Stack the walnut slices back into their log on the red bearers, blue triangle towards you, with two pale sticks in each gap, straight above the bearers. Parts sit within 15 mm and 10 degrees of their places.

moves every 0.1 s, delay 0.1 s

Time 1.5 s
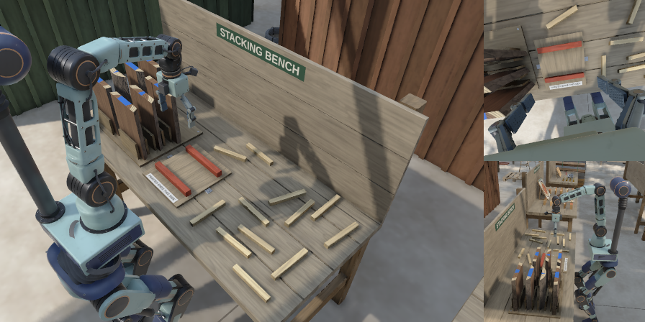C543 R441710529499600499575500433138e398617457

hold
R500498500
R500493500e500493500
R500486500e500485500
R500480500e500480500
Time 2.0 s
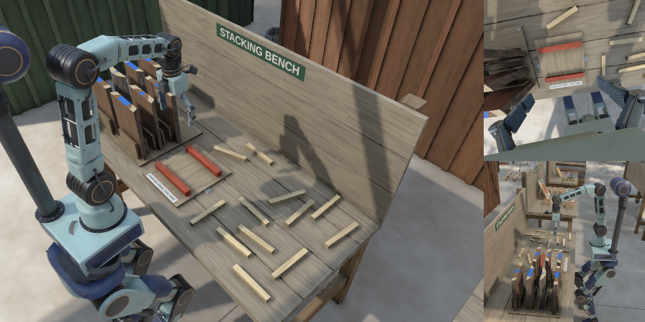C543 R441708529499600499575500433138e398616457

R500475500e500479499
R500476500e500479499
R500478500e500479500
R500480500e500479501
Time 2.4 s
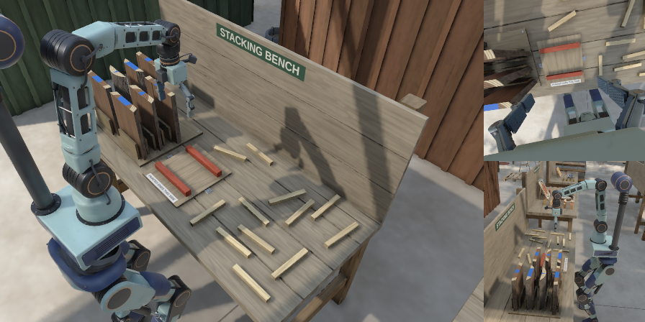C543 R441698529499600500575500433138e398607456

R500478500e500479500
R500479500e500480500
R500481500e500481500
R500482500e500480501
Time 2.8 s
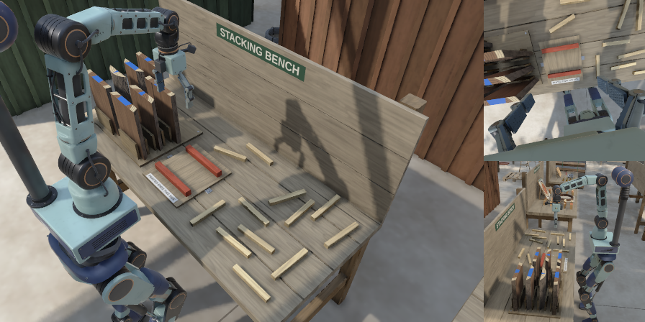C543 R441688529499600499575500433138e398598456

R500481500e500479501
R500480500e500480500
R500481500e500481500
R500486500e501481501
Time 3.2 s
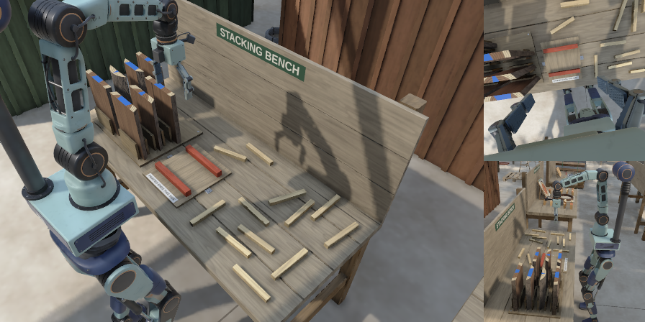C543 R441679529499600499575500433138e398589456

R500494500e501487501
hold
hold
hold
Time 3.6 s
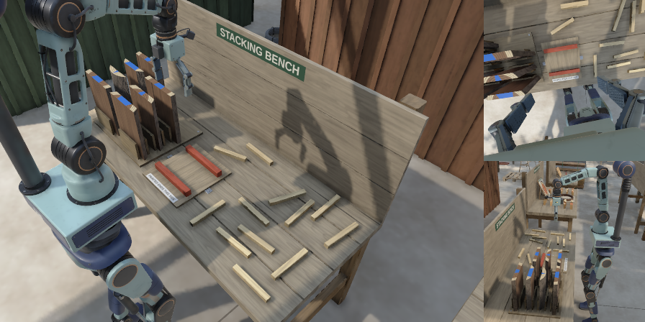C543 R441677529499600499575500433138e398583457

hold
R506502504500505500460
R514506507500512500460
R521512511500520500460
R525515513500526500460
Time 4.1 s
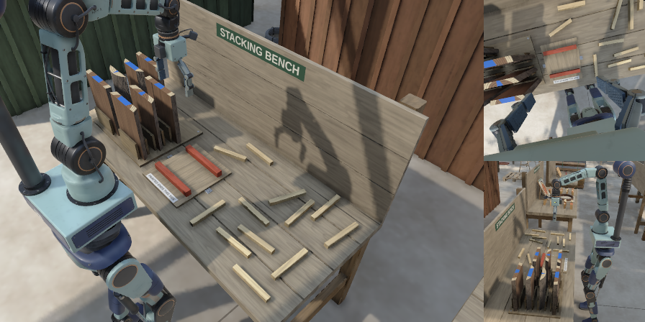C543 R444678530499600499569500427132e400584459

R525516514501529500460
R525517514501531500460
R525517513501531499460
R524516513501532499467
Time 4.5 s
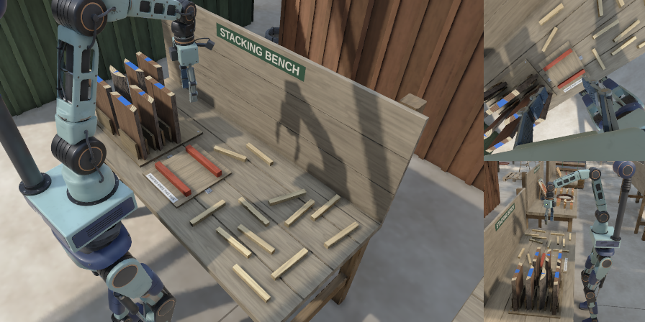C543 R455685536499600500532500405077e408588468

R522515513500532500500
R523516513500532500500
R524517513501532499500
R524516512501532499500
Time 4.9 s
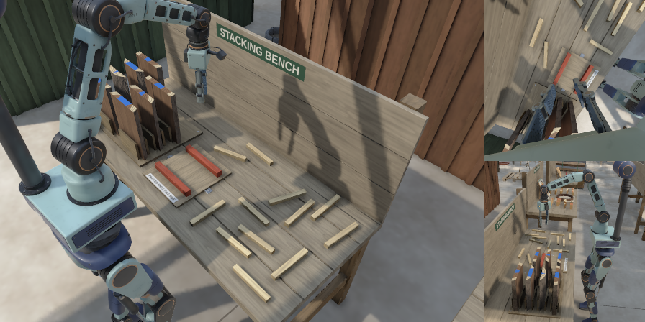C543 R465693542499600499484499401044e414593477

R524516512501532499500
R525517513500531500500
R526517513500530500500
R525517513501528499500
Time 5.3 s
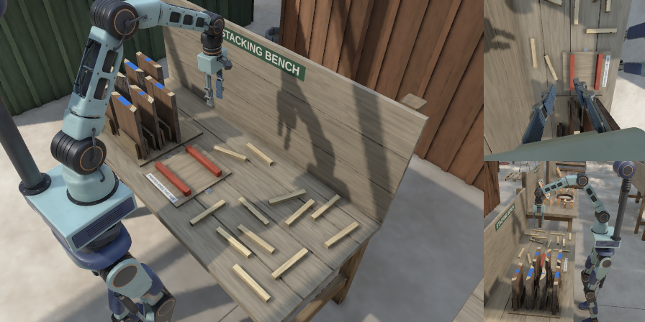C543 R476700548499600500439499421044e421600487

R521515511501523499500
R516513508501517499500
R509508504501508500500
R503502501500502500500
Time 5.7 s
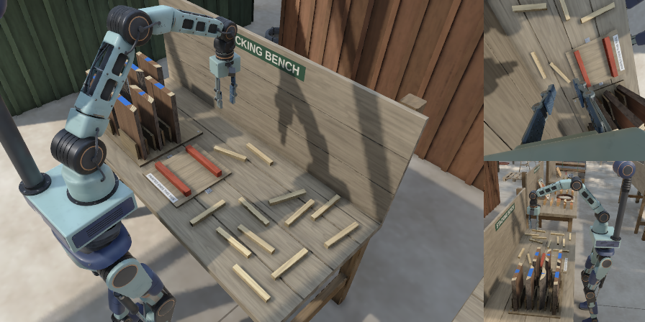C543 R485707552500600500415500447044e426608494

hold
hold
hold
B500501500
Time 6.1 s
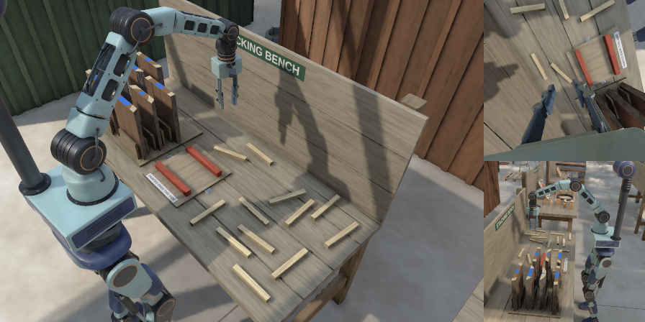C543 R486707553500600500414500449044e426608495

B500504501
B500508502
B501511503
B501513503
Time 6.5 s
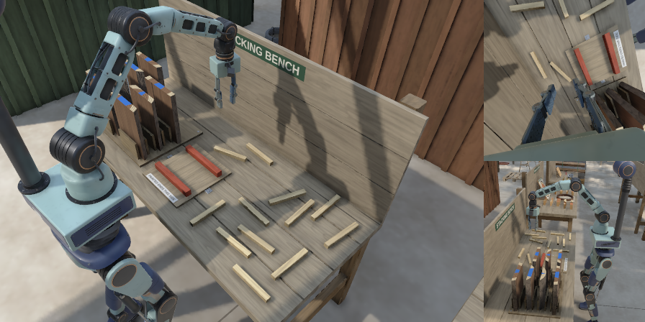C543 R484707554500600500415500448044e425608496

B501516504
B500519505
B501521505
B501524505
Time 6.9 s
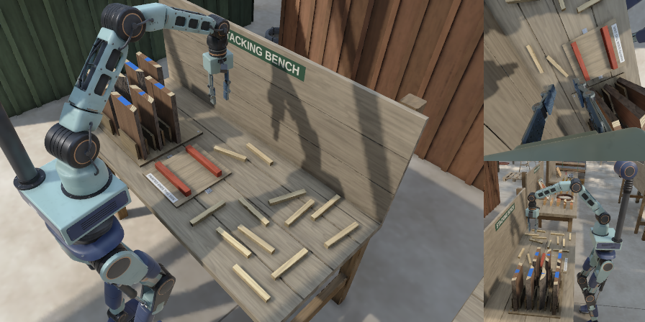C543 R477707561500600500415500447044e419608502

B501526506
B501528507
B501530508
B501532508
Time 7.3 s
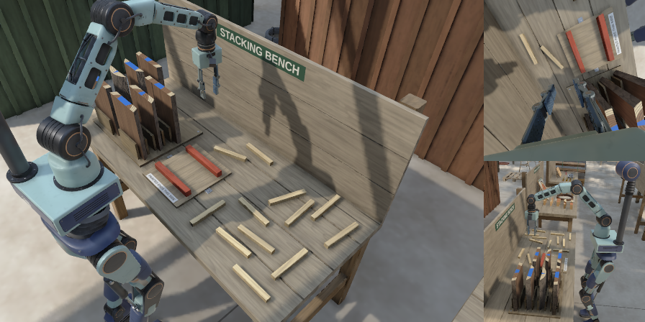C543 R466707571500600500416500445044e410608510

B501534508
B502535508
B502536509
B501537509
